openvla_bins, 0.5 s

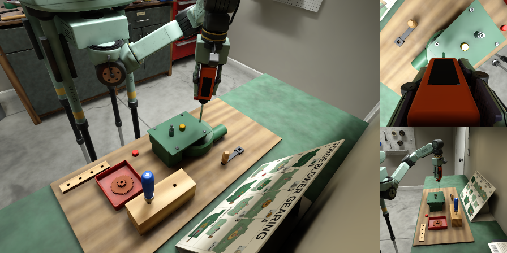R 46 -116 647, -9 73 68, -100 -9 -4, 41. Camera 623, 8 -73 -68

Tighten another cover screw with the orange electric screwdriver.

137 148 131 128 130 129 68
